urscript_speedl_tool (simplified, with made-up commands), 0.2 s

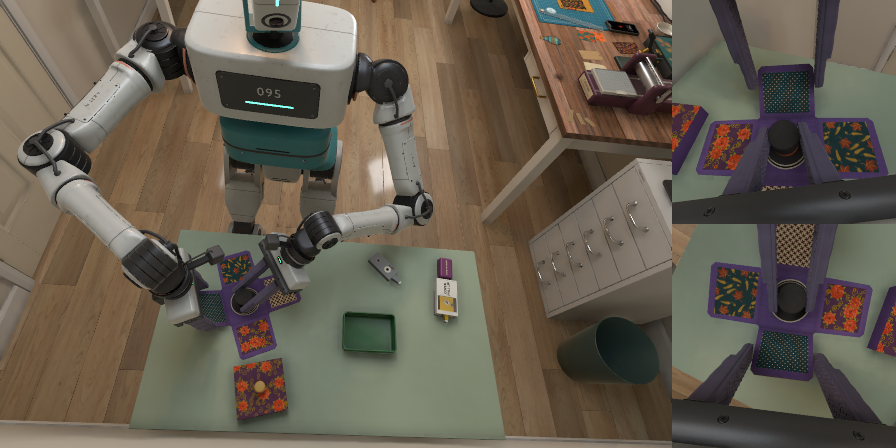R -190 806 227, 12 99 4, 34 0 -94, 83. L -117 831 254, -63 69 -35, -48 0 88, 38. Base. Camera 861, 10 87 48, 99 -11 0

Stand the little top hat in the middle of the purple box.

right: speedl(in_tool([0.061, 0.001, -0.032, 0.02, -0.06, 0.01]), a=5)
right: rq_move(96)
left: speedl(in_tool([0.000, 0.000, 0.000, 0.00, 0.00, 0.00]), a=5)
left: rq_move(186)
set_base([0.000, 0.000, 0.00])
